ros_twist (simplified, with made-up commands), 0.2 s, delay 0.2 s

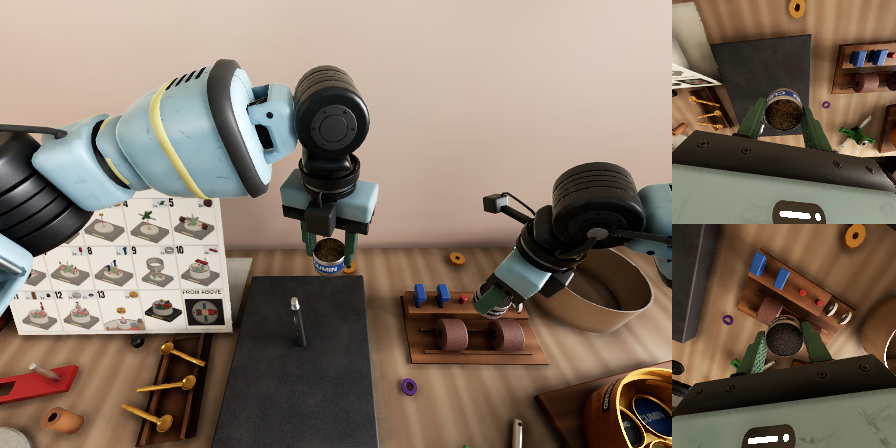R 418 -252 152, 10 10 -99, 66 -75 -1, 48. L 445 9 230, 0 1 -100, -30 -95 -1, 48. Base. Head 0 44. Camera 166 0 554, 72 0 -69, 0 -100 0

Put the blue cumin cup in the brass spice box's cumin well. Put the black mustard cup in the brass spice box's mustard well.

right_twist: {linear: {x: 0.000, y: 0.000, z: 0.000}, angular: {x: 0.00, y: 0.00, z: 0.00}}
right_gripper: {position: 0.038}
left_twist: {linear: {x: -0.011, y: -0.071, z: -0.163}, angular: {x: -0.01, y: 0.00, z: -0.03}}
left_gripper: {position: 0.038}
cmd_vel: {linear: {x: 0.000, y: 0.000}, angular: {z: 0.00}}
head: {pan: 0.00, tilt: 0.00}
